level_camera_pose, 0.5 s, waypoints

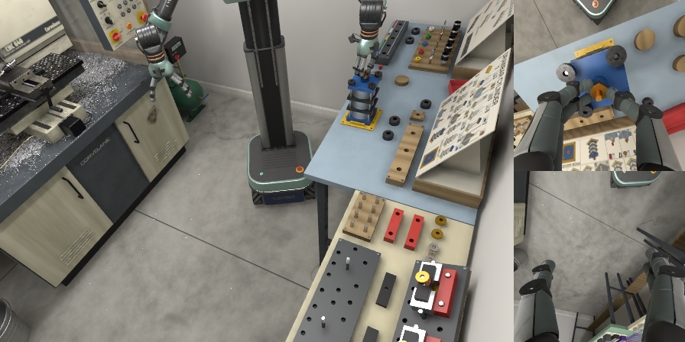R -456 768 1131, 2 99 -12, 100 -2 1, 126, tips 0 -75 146, 12 74 147, -12 74 147. L 298 803 1172, 0 100 0, 77 0 63, 19, tips 0 18 145, 12 -17 147, -12 -18 146. Base. Camera 1866, -11 74 66, 99 15 0
R386692533502599488600498501126t500500500i500500500m500500500 L575701543500600500577500563019t500500500i500500500m500500500 B500500500

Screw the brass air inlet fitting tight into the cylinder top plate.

L575701543500600500593500463004t500485494i500512495m500512496
